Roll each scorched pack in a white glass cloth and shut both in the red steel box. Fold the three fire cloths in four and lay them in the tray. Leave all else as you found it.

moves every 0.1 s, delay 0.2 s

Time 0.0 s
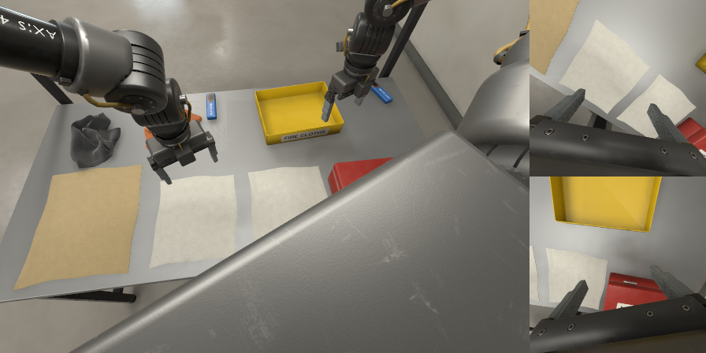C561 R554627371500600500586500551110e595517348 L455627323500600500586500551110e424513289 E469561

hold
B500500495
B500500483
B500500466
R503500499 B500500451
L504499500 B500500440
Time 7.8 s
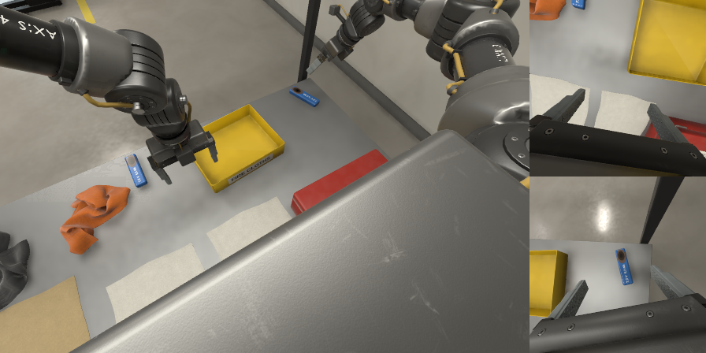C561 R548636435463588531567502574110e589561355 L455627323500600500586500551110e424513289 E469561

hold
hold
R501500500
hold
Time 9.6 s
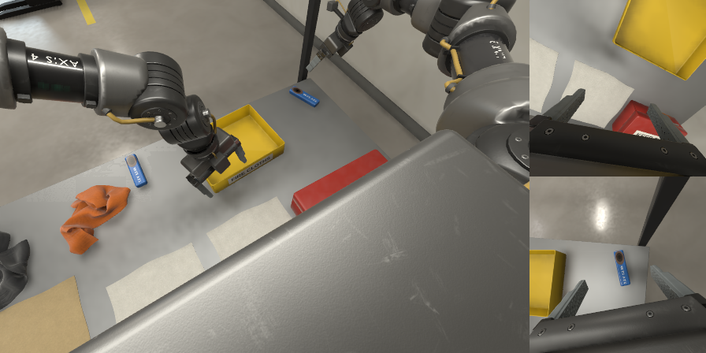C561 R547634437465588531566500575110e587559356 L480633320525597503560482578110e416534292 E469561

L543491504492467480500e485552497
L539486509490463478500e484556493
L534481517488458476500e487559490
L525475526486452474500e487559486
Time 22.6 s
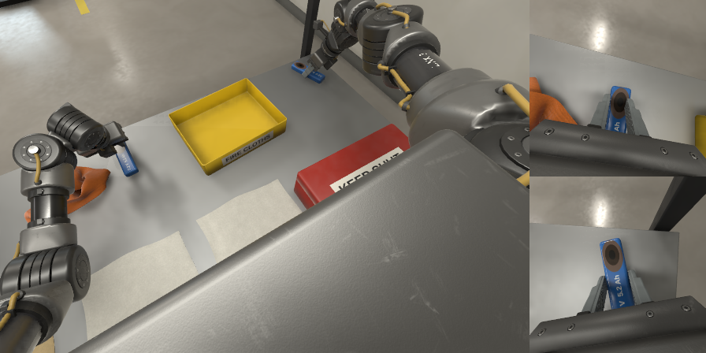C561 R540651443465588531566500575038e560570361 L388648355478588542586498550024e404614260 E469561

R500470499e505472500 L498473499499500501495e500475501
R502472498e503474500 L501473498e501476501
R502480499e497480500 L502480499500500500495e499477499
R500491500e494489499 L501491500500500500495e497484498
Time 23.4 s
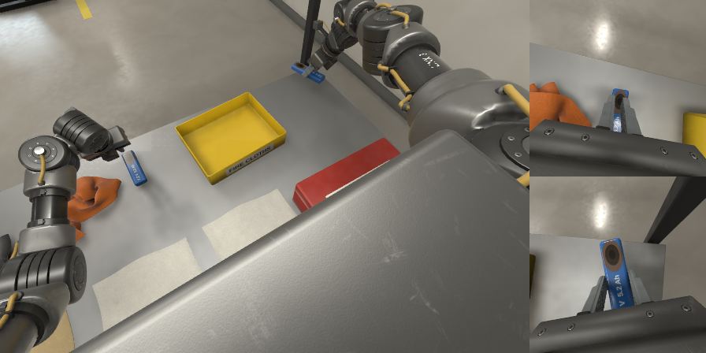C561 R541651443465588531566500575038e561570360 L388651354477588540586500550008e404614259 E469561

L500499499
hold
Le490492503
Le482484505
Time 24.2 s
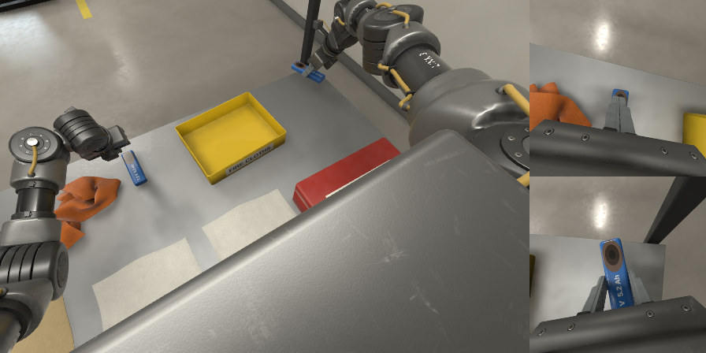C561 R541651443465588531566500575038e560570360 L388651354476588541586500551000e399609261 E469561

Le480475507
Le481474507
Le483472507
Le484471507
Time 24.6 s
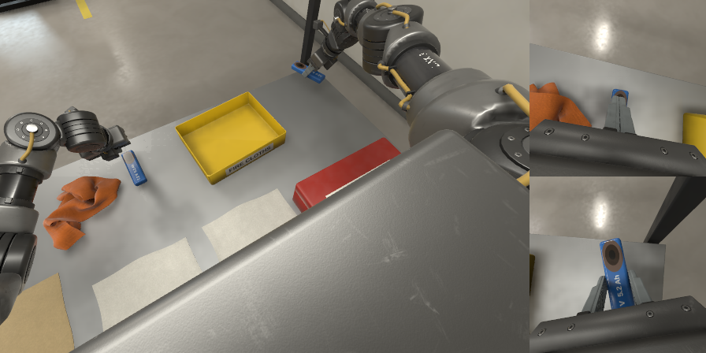C561 R541651443465588531566500575038e560570360 L388651354476588541586500551000e389597264 E469561

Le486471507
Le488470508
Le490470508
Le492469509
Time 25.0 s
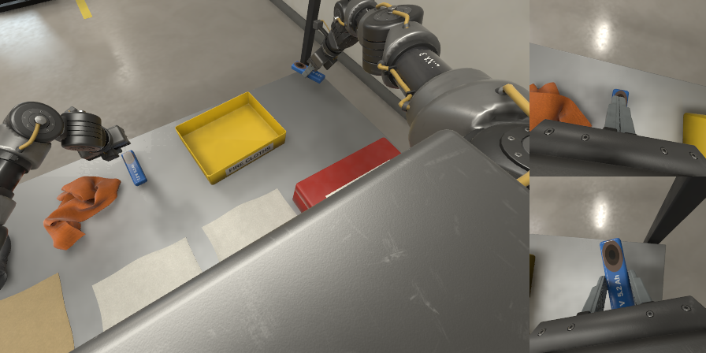C561 R541651443465588531566500575038e560570361 L388651354477588541586500551000e383586267 E469561

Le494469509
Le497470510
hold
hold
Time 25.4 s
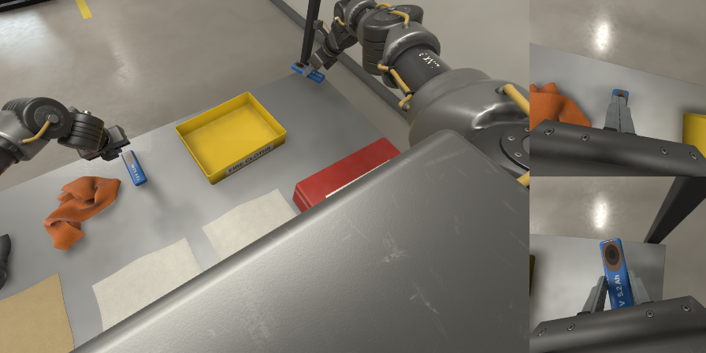C561 R541651443465588531566500575038e560570360 L387651354477588541586500551000e381574270 E469561

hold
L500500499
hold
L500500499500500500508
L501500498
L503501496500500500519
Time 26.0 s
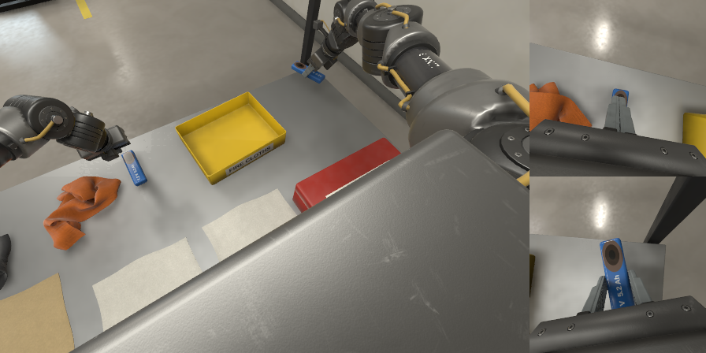C561 R541651443465588531566500575038e560570360 L388651354477588540586500550000e381573271 E469561

L506502493499499500500
L509502490499499499516
L512503489498499499500
L511504487498499499518
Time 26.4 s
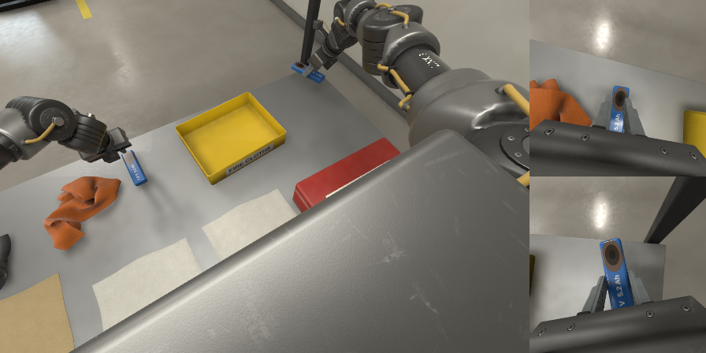C561 R541651443465588531566500575038e560570360 L390652352477589540586500551033e380574270 E469561

L512504488498499499500
L511503487498499499516
L511503488498499499500
L511503488498499499506e500500500
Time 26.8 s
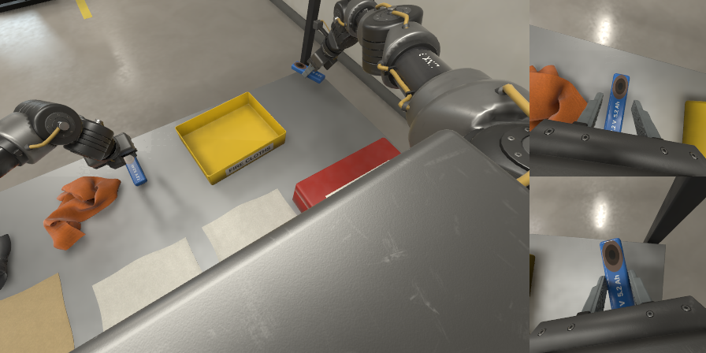C561 R541651443465588531566500575038e560570360 L394653347478590537585500552064e380575270 E469561

L509503490
L506502494499499499500
L502501496
hold
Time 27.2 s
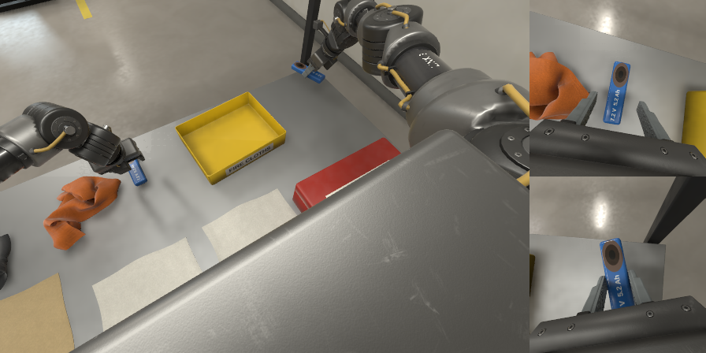C561 R541651443465588531566500575038e560570360 L398654344478591535585500553070e380575270 E469561

L500500499
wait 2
L500501500
L499503501
L498507503
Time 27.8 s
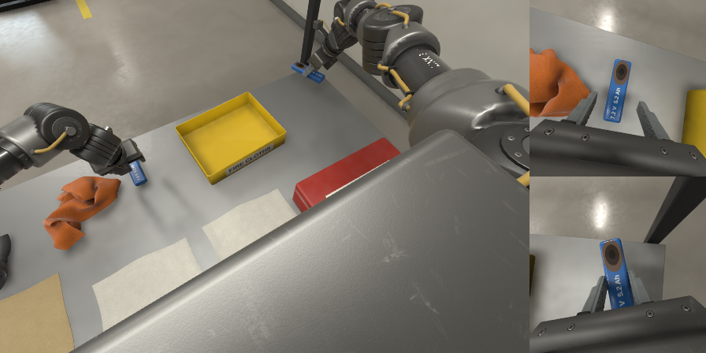C561 R541651443465588531566500575038e560570360 L398654343478591534584500554070e380576269 E469561

L497510504500500500497
L497512504
L496513504
L496513505
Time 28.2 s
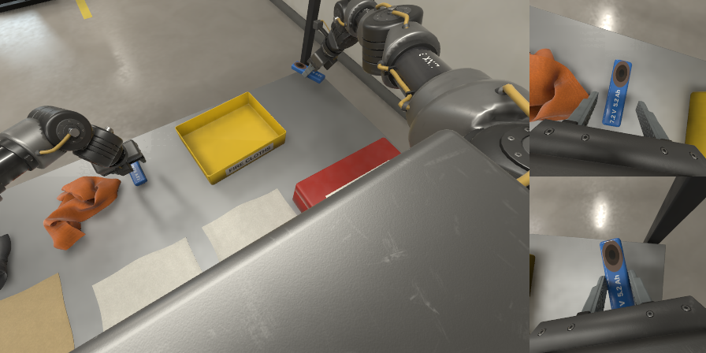C561 R541651443465588531566500575038e560570360 L397658345478591534584500554067e382578270 E469561

L496512505
L497512504
L497511504500499500500
L498509503
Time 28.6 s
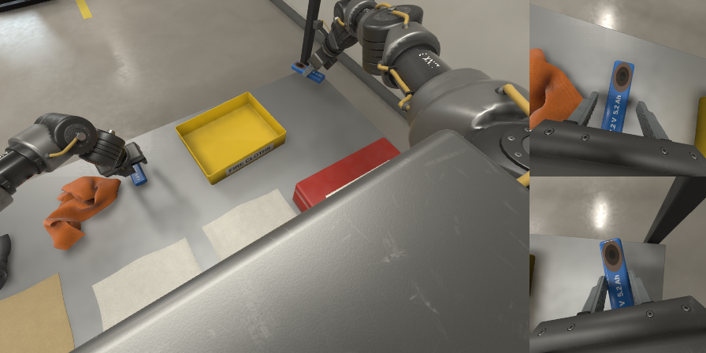C561 R541651443465588531566500575038e560570360 L396663347478591534584500554067e384580270 E469561

L499505503
L499503501
hold
hold
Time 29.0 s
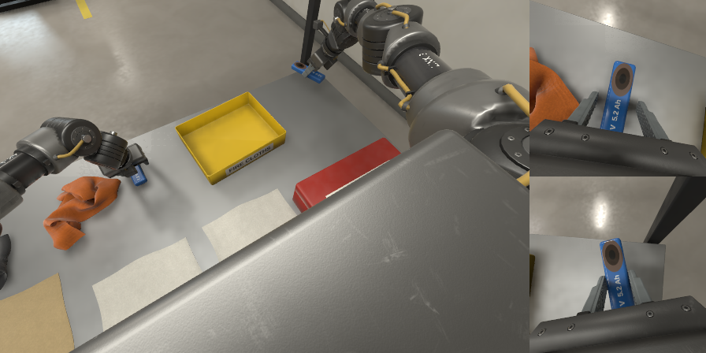C561 R541651443465588531566500575038e560570360 L395666348478591534584500554067e385581271 E469561

hold
hold
L500499499500500500495
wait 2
L500500500500500500495
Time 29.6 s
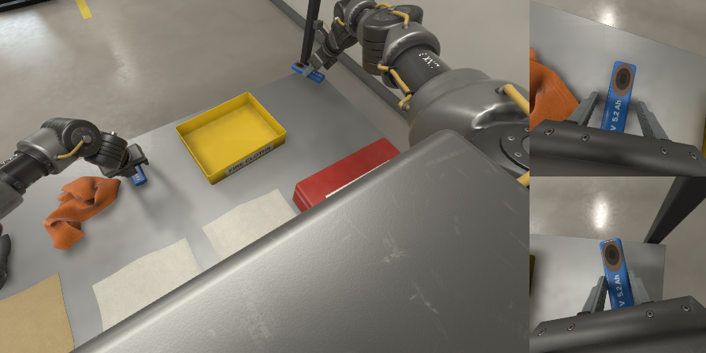C561 R541651443465588531566500575038e560570360 L395666348478591534584500554062e385581271 E469561

hold
L500500500500500500495
hold
L500500499500500500495
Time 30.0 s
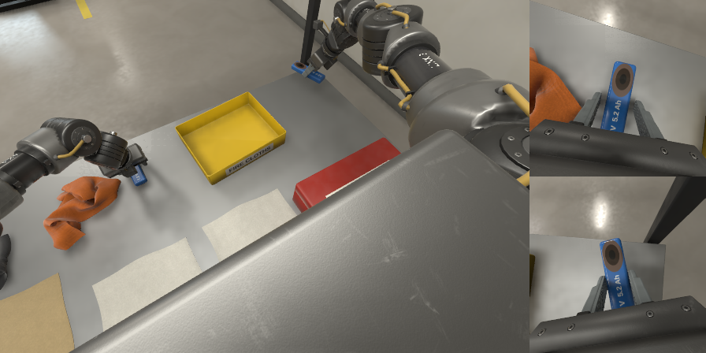C561 R541651443465588531566500575038e560570360 L395666348478591534584500554052e385581271 E469561

hold
L500500499501500500495
hold
L500499500500500500495
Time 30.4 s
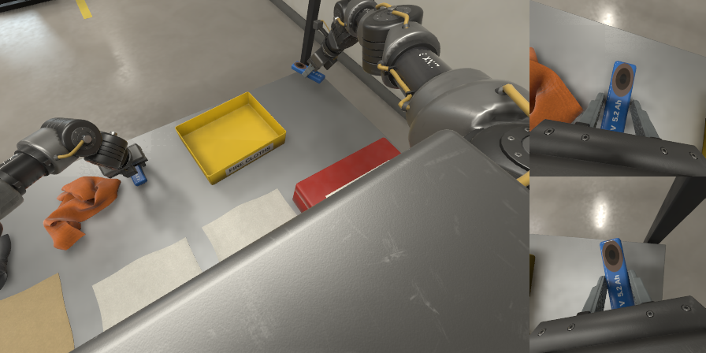C561 R541651443465588531566500575038e560570360 L395666348478591534584500554042e385582271 E469561

L500499500
L500499500500500500495
hold
hold
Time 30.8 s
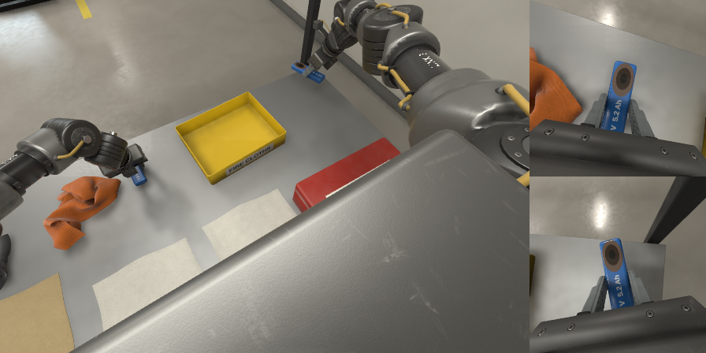C561 R541651443465588531566500575038e560570360 L395666348478591534584500554038e385582271 E469561

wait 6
R500496499 L500496499
R500490499e502490500 L500490499e499489501
R500481500e500482500 L500481499e500479501
R500473499e500475500 L500473500e500474501
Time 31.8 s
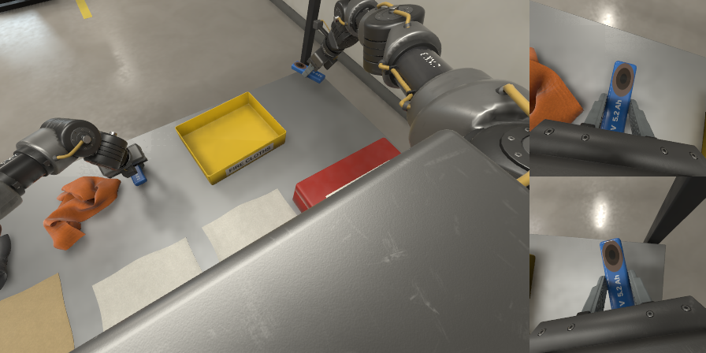C561 R541651443465588531566500575038e561570360 L395666348478591534584500554038e385582271 E469561

R500471499e504473500 L500470499e499474500
R500472499e504473500 L500471499e499474500
R500477499e499477500 L500477499e501476500
R500485500e496485500 L500486500e502484500
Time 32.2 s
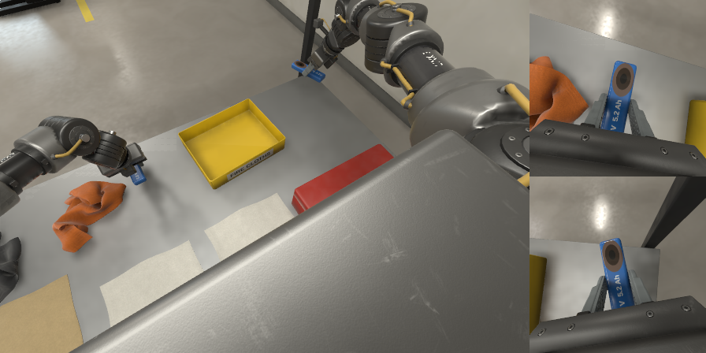C561 R541650443465588531566500575038e561570361 L395664348478591534584500554038e385582271 E469561

Re496494500 Le502493500
hold
R500499500
hold
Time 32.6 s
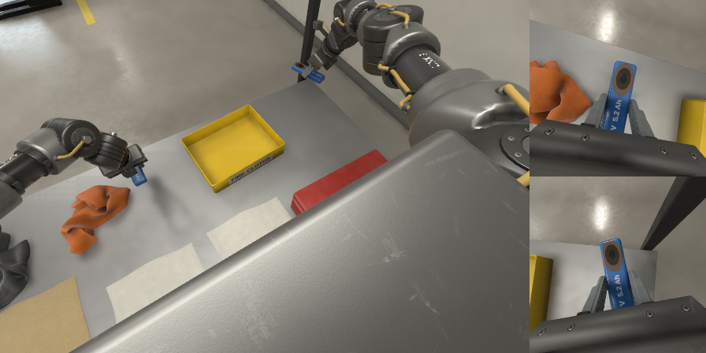C561 R541651443465588531566500575038e560570360 L395666348478591534584500554038e385581271 E469561

hold
B499500500
B492500500
B478500499
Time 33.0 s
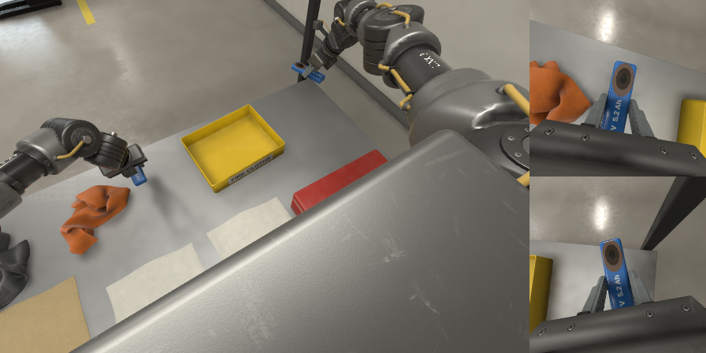C561 R541651443465588531566500575038e561570360 L395666348478591534584500554038e385581271 E469561

B463500499
B452500499
B446500499
L504495493 B443500498
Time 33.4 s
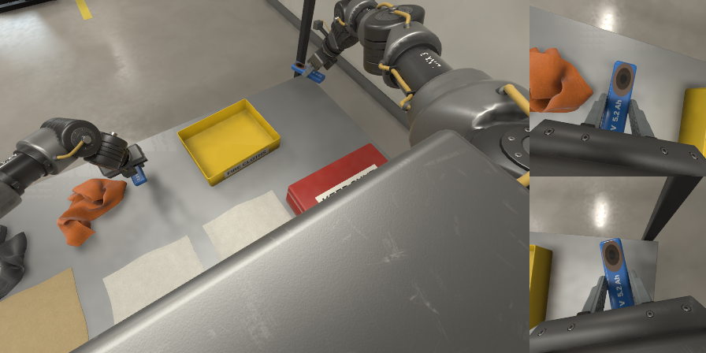C562 R542652441465589530566500575038e564569357 L396667345478592533584500554038e387581267 E469561

B447500498
B456500498
B469500499
B485500500
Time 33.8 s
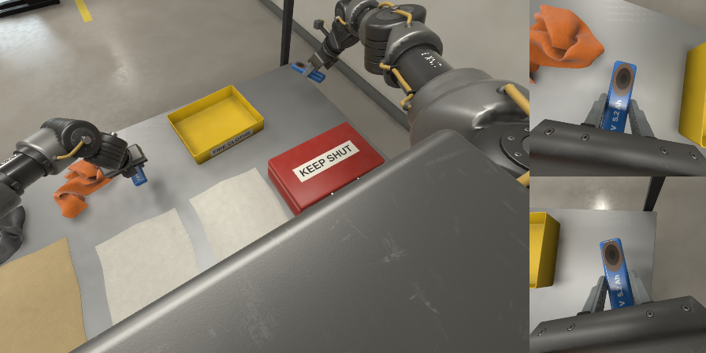C561 R540650445465588532566499575038e559570363 L394665349477591535584500554038e383581274 E469561

hold
hold
hold
hold
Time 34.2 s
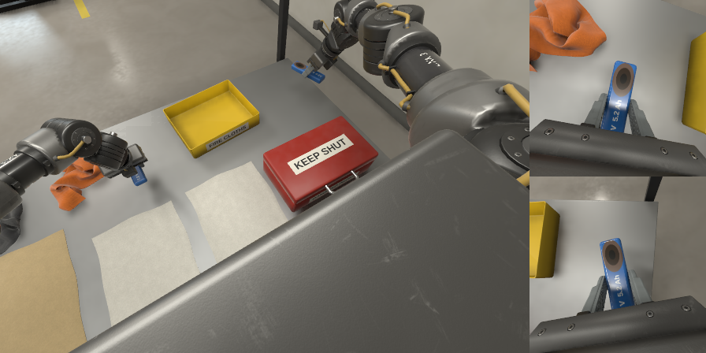C561 R541651443465588531566500575038e561570360 L395666347478591534584500554038e385581271 E469561

L504497497500502500500
L507497497500505500500
L513497495500510500500
L520496494500514500500
